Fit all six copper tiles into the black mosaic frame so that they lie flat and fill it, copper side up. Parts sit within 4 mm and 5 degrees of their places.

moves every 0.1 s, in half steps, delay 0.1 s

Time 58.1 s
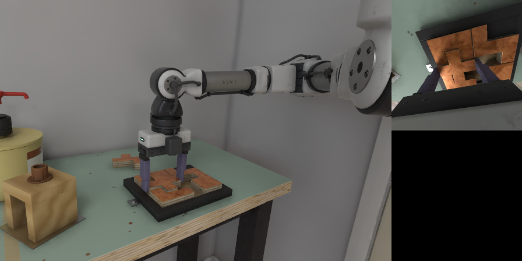C514 R486566381501600499578500562082e571499411

R498506499
hold
hold
R500502500
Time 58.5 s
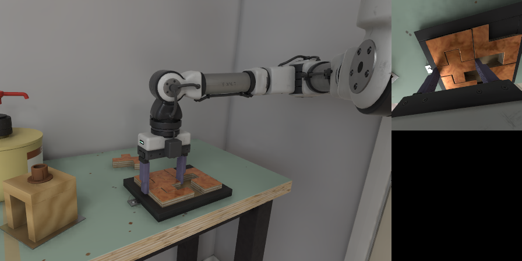C514 R486568381501600500578499562082e571500411

hold
R500502500500500500510
R500502500500500500509
hold
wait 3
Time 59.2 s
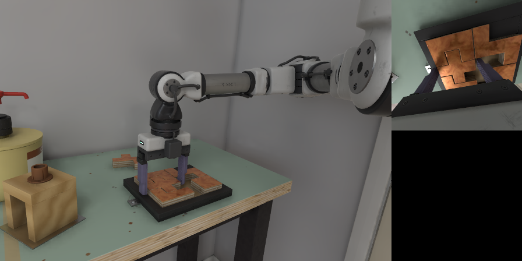C514 R486568381501600500578499562091e571500411

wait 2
R500486500
R498474504500502500500
R481466524500506500500
R463466546500510500507
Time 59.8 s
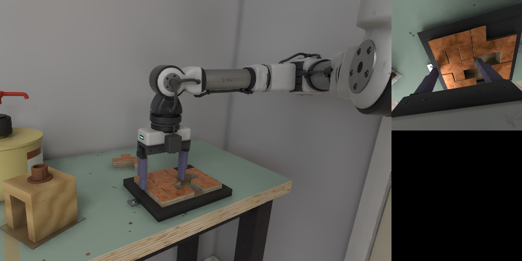C514 R485563383501600500580500560091e570497412

R451476565500512500500
R441488576500514500500
R439496581500514500500
R439500581501514503500
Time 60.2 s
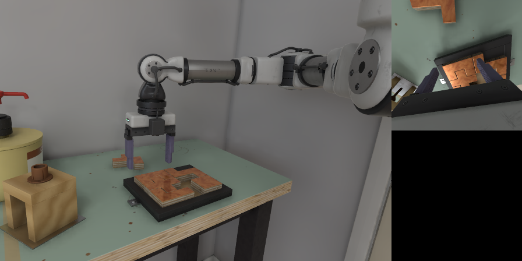C514 R472560398501600499585499552098e561495412

R440500579501514503500
R440500577502514501500
R444504570502512501500
R455510558502510501500
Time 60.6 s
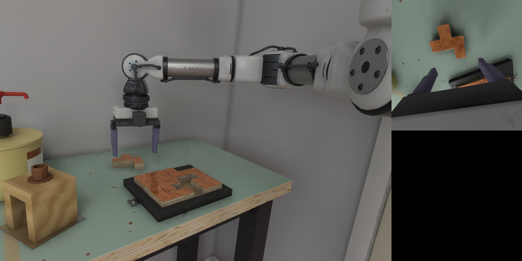C514 R461560413501600499590500544098e553496412

R471512539502508501500
R484512523502506501500
R493508510
hold
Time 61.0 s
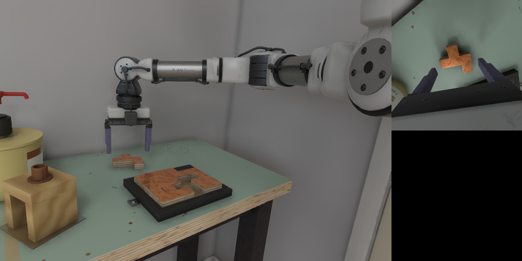C514 R455562420501600499592500539098e545497410

R500500500
hold
R499502502
R496516500e496518498
R494530499503498499500e495522497
R496530500
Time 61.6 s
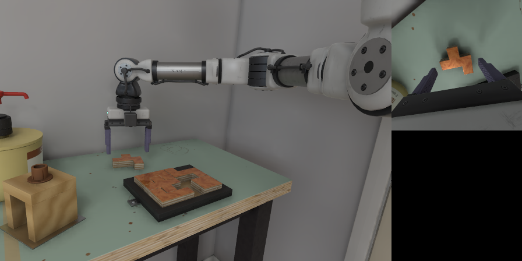C514 R454565420500600500592500539098e544499410

R499522502
R500514500
R500508500
hold
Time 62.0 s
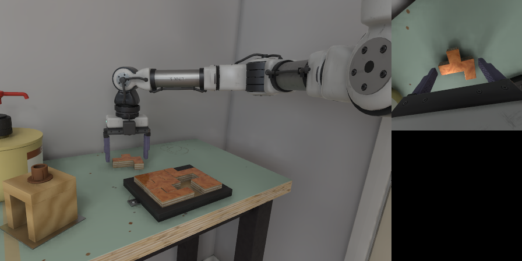C514 R454569421501600501592499540098e543501410

hold
R500500500500500500476
hold
hold
hold
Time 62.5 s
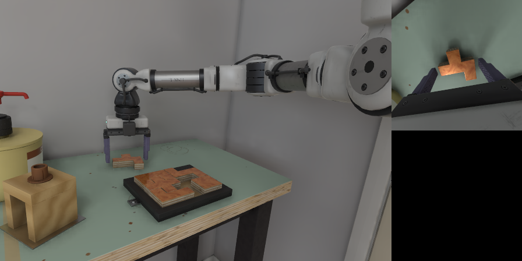C514 R454569421501600501592499540090e543501410

hold
hold
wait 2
R500488500
R502474496500494500500
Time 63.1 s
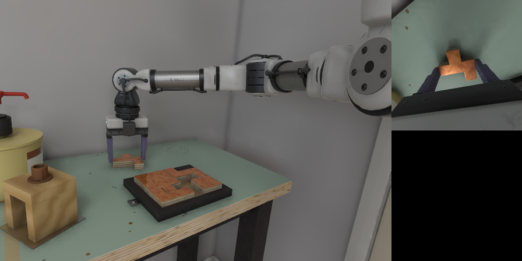C514 R454569421501600501592499540082e543501410

R513462488500476500500
R527460478498456499500
R542466470498444499500
R551476461498440499500
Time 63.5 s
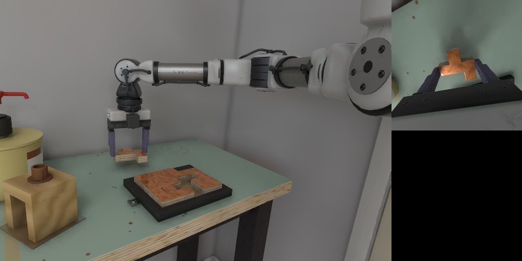C514 R458561417501600501580499560082e550496411

R554486456498440499500
R557492455498440499500
R558496453498440499500
R558498453498440499500
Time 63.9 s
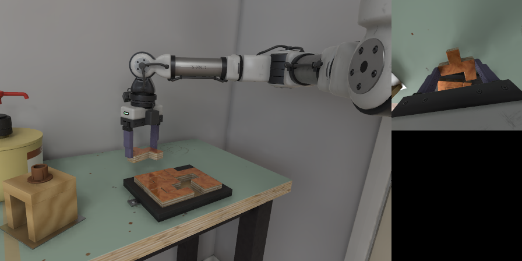C514 R470558408500600500545499589082e562494412

R557500455498438499500
R557500455498438499500
R558500453500440500500
R559500454500440500500
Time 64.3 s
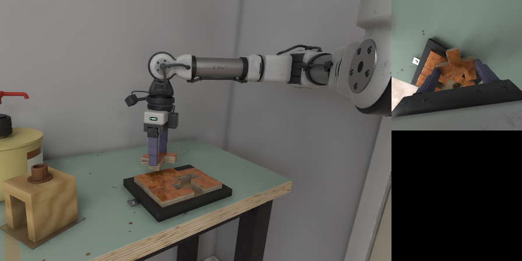C514 R483558398500600500500500600082e574493411

R558500456498440499500e552504491
R556502457498440499500
R549504460498446499500
R541504467498456499500
